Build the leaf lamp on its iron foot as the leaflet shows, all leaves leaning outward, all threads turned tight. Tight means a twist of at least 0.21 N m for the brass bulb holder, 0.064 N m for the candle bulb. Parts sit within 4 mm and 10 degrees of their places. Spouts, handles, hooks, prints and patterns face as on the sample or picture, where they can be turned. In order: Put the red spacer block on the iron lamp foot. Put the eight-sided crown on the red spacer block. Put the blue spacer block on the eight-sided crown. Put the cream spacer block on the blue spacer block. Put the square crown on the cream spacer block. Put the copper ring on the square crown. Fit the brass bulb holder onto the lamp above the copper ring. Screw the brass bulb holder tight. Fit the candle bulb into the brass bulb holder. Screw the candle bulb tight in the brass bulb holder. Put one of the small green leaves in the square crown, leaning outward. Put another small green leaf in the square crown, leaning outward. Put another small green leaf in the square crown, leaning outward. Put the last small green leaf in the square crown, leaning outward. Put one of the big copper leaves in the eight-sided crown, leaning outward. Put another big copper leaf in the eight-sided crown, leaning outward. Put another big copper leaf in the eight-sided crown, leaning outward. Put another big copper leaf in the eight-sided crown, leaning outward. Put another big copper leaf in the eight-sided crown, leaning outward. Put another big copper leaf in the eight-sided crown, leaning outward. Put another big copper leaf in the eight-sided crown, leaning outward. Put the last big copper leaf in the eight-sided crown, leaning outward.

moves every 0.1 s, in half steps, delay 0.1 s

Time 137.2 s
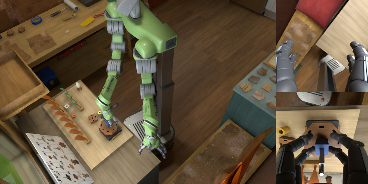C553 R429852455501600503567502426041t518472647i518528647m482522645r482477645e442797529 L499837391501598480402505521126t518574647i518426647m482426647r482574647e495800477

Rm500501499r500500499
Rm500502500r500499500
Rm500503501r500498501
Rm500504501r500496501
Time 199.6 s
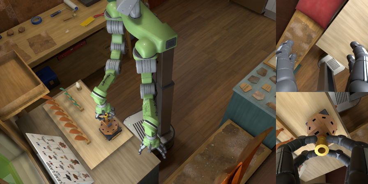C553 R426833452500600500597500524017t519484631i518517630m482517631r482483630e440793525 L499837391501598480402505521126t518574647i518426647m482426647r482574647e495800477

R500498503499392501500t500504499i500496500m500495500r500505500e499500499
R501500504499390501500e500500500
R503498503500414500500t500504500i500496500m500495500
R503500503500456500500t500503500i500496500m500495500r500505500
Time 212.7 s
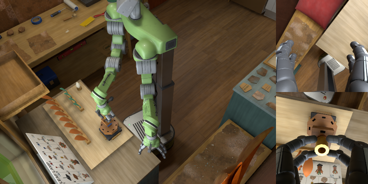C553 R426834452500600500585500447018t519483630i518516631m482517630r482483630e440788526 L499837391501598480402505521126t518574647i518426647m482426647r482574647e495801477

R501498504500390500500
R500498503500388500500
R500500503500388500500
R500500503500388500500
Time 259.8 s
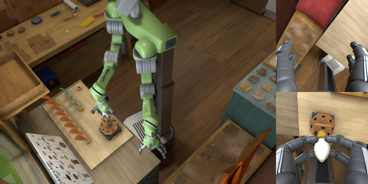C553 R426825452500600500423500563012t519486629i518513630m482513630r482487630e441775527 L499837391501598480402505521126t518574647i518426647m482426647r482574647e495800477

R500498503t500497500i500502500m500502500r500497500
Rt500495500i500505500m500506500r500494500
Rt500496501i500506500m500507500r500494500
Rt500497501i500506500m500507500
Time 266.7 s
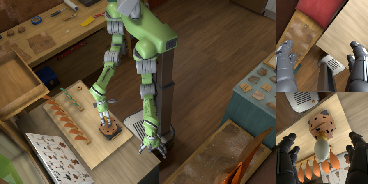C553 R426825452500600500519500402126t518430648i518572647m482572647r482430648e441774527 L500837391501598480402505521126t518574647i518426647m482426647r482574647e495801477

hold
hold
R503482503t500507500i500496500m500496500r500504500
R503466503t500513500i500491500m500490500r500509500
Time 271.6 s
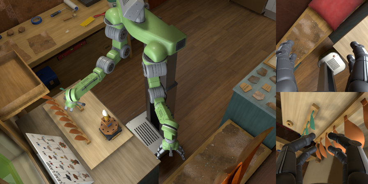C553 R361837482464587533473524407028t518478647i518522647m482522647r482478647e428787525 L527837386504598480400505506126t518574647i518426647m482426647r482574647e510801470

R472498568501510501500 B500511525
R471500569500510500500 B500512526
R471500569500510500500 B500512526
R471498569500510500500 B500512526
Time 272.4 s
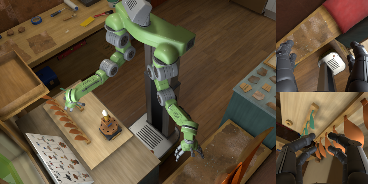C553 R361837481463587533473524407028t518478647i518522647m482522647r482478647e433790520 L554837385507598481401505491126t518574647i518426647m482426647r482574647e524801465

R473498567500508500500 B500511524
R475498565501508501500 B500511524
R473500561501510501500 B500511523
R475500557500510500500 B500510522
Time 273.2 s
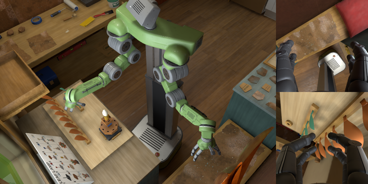C553 R361837481464587533473524407028t518478647i518522647m482522647r482478647e439791514 L577837387509598482403505478126t518574647i518426647m482426647r482574647e538801463

R485500541500506500500 B500507516
R483500537500506500500 B500507514
R485500533 B500506512
R489498528500504500500 B500504510
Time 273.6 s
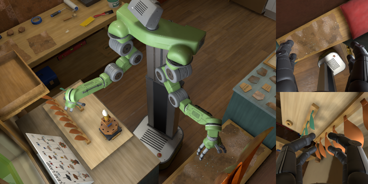C553 R361837481463587533473524407028t518478647i518522647m482522647r482478647e441792511 L585837389510598482404505474126t518574647i518426647m482426647r482574647e543801463

R492498525500504500500 B500504509
R492500520 B500503507
R493500516500502500500 B500502505
B500501503
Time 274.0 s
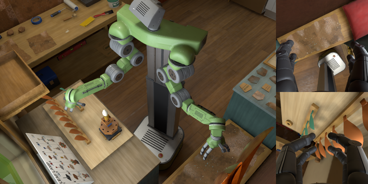C553 R361837481463587533473524407028t518478647i518522647m482522647r482478647e443792510 L590837390511598483404505471126t518574647i518426647m482426647r482574647e545801463

R499500507
hold
hold
hold
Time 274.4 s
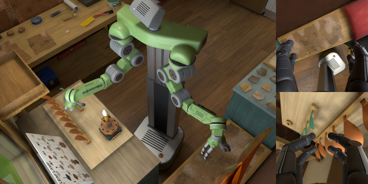C553 R361837481463587533473524407028t518478647i518522647m482522647r482478647e443792509 L591837390511598483405505471126t518574647i518426647m482426647r482574647e546801463

R493494510508506500500
R483492520517512500500e472508478 Le500498500
R465498536524518498500
R452508551528522500500
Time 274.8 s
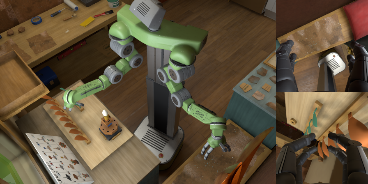C553 R359836484466584542468531410028t518478647i518522647m482522647r482478647e440792507 L591837390511598483405505471126t518574647i518426647m482426647r482574647e546801463

R442516561531522500500
R441526568533522501500
R441530574533522501500
R441534577533522501500
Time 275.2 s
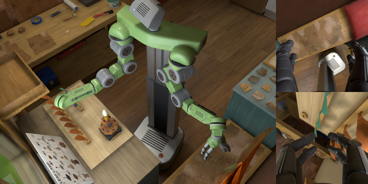C553 R347840497475573564455550426028t518478647i518522647m482522647r482478647e428793501 L591837390511598483405505471126t518574647i518426647m482426647r482574647e546801463

R444536577531520503500
R451538575528516503500
R465534564523512503500
R479528550517508503500
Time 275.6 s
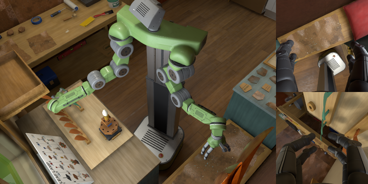C553 R336847513485557581446564445028t518478647i518522647m482522647r482478647e413793498 L591837390511598483405505471126t518574647i518426647m482426647r482574647e546801463

R492516528508504503500
hold
hold
hold
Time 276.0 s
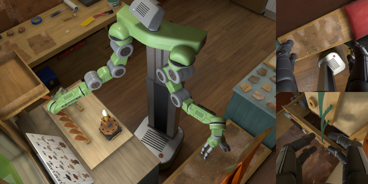C553 R334850518487552584443566450028t518478647i518522647m482522647r482478647e408793498 L591837390511598483405505471126t518574647i518426647m482426647r482574647e546801463

hold
hold
R501500499
hold
hold
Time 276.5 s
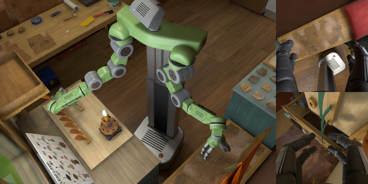C553 R334850517486552584444566450028t518478647i518522647m482522647r482478647e409793498 L591837390511598483405505471126t518574647i518426647m482426647r482574647e546801463

hold
R510506507499500499500t500506500i500495500m500494500r500505500
R514514511
R511512511499498499500t500506500i500495500m500494500r500505500
Rt500506500i500495500m500494500r500505500
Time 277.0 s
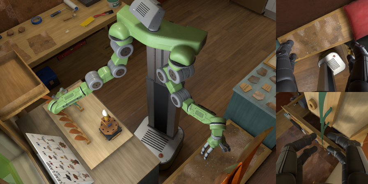C553 R336852518487553584444566450021t518482647i518519647m482518647r482481647e410794498 L591837390511598483405505471126t518574647i518426647m482426647r482574647e546801463

Rt500506500i500495500m500494500r500505500
Rt500506500i500495500m500494500r500505500
Rt500506500i500495500m500494500r500505500
Rt500506500i500495500m500494500r500505500
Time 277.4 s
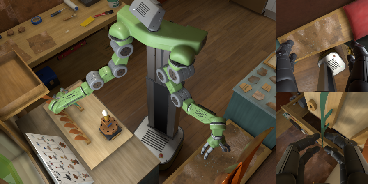C553 R336852519486553584445566449008t518489647i518513647m482512647r482487647e410795499 L591837390511598483405505471126t518574647i518426647m482426647r482574647e546801463

Rt500505500i500495500m500494500r500505500
R501496501t500501500i500497500r500506500
R501484501t500505497i500494497m500494497r500505497
R500472500t500514492i500481490m500483490r500517491
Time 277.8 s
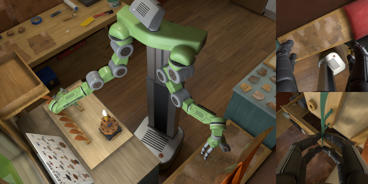C553 R336852519486553584445566449002t518493648i518511648m482506647r482492647e410795499 L591837390511598483405505471126t518574647i518426647m482426647r482574647e546801463

R500468500t500522488i500471483m500472482r500526483
R503472500t500523486i500468480m500470480r500529481
R510472496t500522487m500471481r500529482
R520466489501498501500
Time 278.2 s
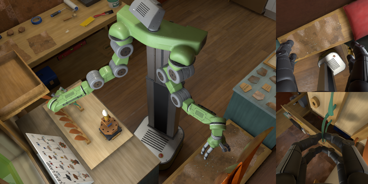C553 R336847518486553584445566449000t518495646i518509646m482504646r482494645e411794499 L591837390511598483405506471126t518574647i518426647m482426647r482574647e546801463

R532456476501492501500t500521488
R542446463500486503500
R552436447501482504500
R559430435503478506500
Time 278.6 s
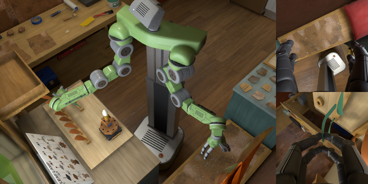C553 R341838513481553583447565446000t519495646i518509646m482504646r482494645e419794500 L591837390511598483405506471126t518574647i518426647m482426647r482574647e546801463

R560430425501474507500
R559436421501472507500
R559440418503472506500
R559442418503470506500
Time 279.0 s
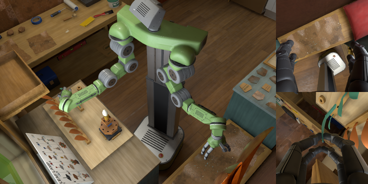C553 R352824498463551578454563437000t519495646i518509646m482504646r482494645e433793500 L591837390511598483405506471126t518574647i518426647m482426647r482574647e546801463

R562446418501468507500
R565450418501468507500
R569452419501468507500
R570454420501466507500
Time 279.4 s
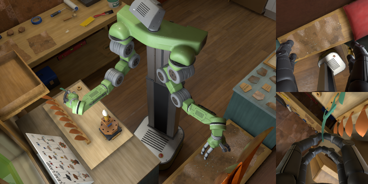C553 R364813481444548568467562429000t519495646i518509646m482504646r482494645e444791501 L591837390511598483405506471126t518574647i518426647m482426647r482574647e546801463

R573456420501464507500
R576458423501464507500
R579462426501464507500
R582464429500464508500
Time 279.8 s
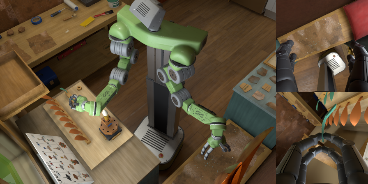C553 R379804464427544552482561423000t519495646i518509646m482504646r482494645e451790502 L591837390511598483405506471126t518574647i518426647m482426647r482574647e546801463

R587468432500464508500
R592470436500462508500
R596472440500462508500
R599476446500462508500
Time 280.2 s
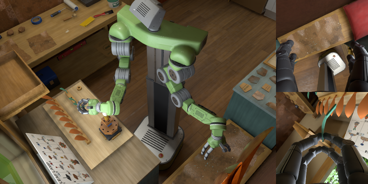C553 R396797449414539531499561421000t519495646i518509646m482504646r482494645e457792504 L591837390511598483405506471126t518574647i518426647m482426647r482574647e546801463

R602480451500462508500
R606486456500462508500
R610492465499462507500
R612502475500464506500
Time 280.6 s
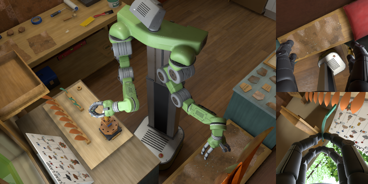C553 R417792438406534507516561423000t519495646i518509646m482504646r482494645e462793506 L591837390511598483405505471126t518574647i518426647m482426647r482574647e546801463

R607520494500468503500
R596542511500472500500
R562566531500478500500
R523582545500486500500
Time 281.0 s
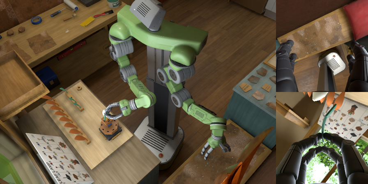C553 R438796434406531485532562428000t519495646i518509646m482504646r482494645e465795511 L591837390511598483405505471126t518574647i518426647m482426647r482574647e546801463

R493576544500492500500
R482556535
R486530520
hold
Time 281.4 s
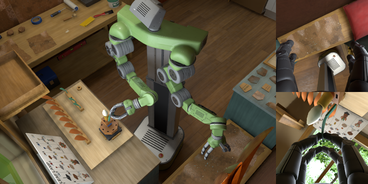C553 R440810442408531478537562431000t519495646i518509646m482504646r482494645e460798522 L591837390511598483405505471126t518574647i518426647m482426647r482574647e546801463

hold
hold
R496504504
R493510507499498499500e494508509
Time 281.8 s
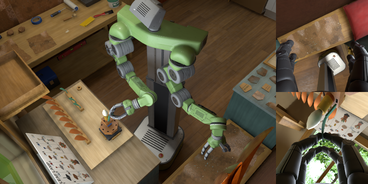C553 R439811443408531478537562431000t519495646i518509646m482504646r482494645e459799523 L591837390511598483405505471126t518574647i518426647m482426647r482574647e546801463

R496512510
R500510508
R504506507
R506504506
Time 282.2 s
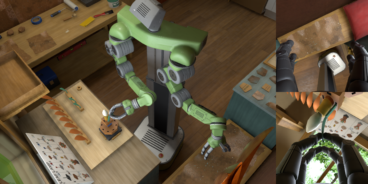C553 R439813444408532477538561431000t519495646i518509646m482504646r482494645e458800525 L591837390511598483405505471126t518574647i518426647m482426647r482574647e546801463

R503500503504500496500i500467479
R496500499507500490500
R484498490514500483500
R477500483520500477500
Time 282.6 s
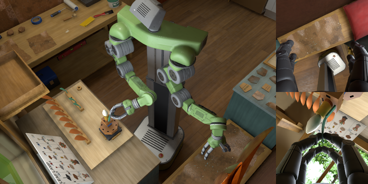C553 R439814444409535478540562432000t519495646i518509646m482504646r482494645e458799525 L591837390511598483405505471126t518574647i518426647m482426647r482574647e546801463

R474502480521500476500
R477506480518500479500
R486504489511500486500
R494500497t500520489
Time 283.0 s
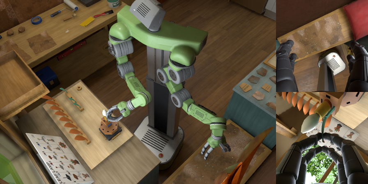C553 R435815440416551484550563441000t519495646i518509646m482504646r482494645e460797521 L591837390511598483405505471126t518574647i518426647m482426647r482574647e546801463

hold
hold
hold
hold
R499500504
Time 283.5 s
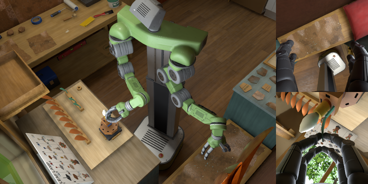C553 R434815440417554485551563442000t519495646i518509646m482504646r482494645e460797520 L591837390511598483405505471126t518574647i518426647m482426647r482574647e546801463

hold
hold
hold
R499510501
R499520501t500516492i500474486m500478487r500522488e500514500 Le500498500
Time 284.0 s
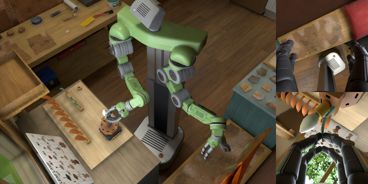C553 R434815440417554485551563442000t519495646i518509646m482504646r482494645e460797520 L591837390511598483405505471126t518574647i518426647m482426647r482574647e546801463

R497518503t500505497i500491496m500492496r500508496e500518500 Le500496500
R499508501t500499500i500501500m500501500r500499500e500514500 Le500496500
Rt500499500m500501500r500499500e501506499 Le500496500
Rt500499500i500502500m500501500r500499500
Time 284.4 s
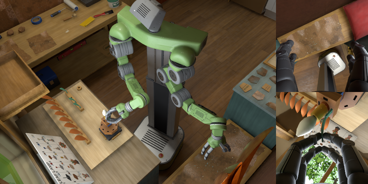C553 R434818440417554485551563442000t518493647i518510646m482505646r482493646e460800520 L591837390511598483405505471126t518574647i518426647m482426647r482574647e546800463

Rt500498500i500502500m500502500r500498500
Rt500494500i500506500m500506500r500495500
Rt500493499m500507500
Rt500495500i500503500
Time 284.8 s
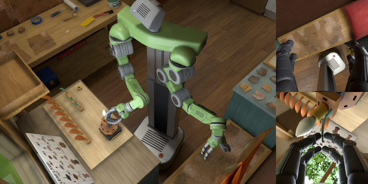C553 R434819440417554485551563442007t518490647i518513647m482508646r482490646e460800520 L591837390511598483405505471126t518574647i518426647m482426647r482574647e546800463

Rt500498500i500499500r500498501
Rm500502500
hold
Rr500499500
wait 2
R499494499501504499500
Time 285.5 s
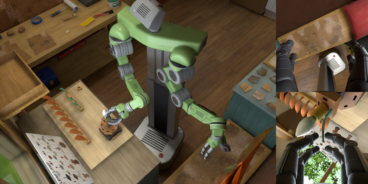C553 R434818440417554485551563442013t518485647i518514646m482514646r482486647e460800520 L591837390511598483405505471126t518574647i518426647m482426647r482574647e546800463

R499488493500508497500
R489484489500514497500
R477484489500518494500
R465488490500522494500
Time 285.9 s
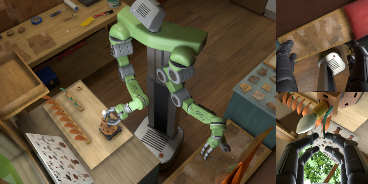C553 R432816438417555491548563439013t518485647i518514646m482514646r482486647e461799516 L591837390511598483405505471126t518574647i518426647m482426647r482574647e546800463

R450492493500524494500t500497500i500503500m500503500r500497500
R434496496500530494500t500493500i500508500m500508500r500492500
R418498500501534493500r500493500
R408502508500538494500
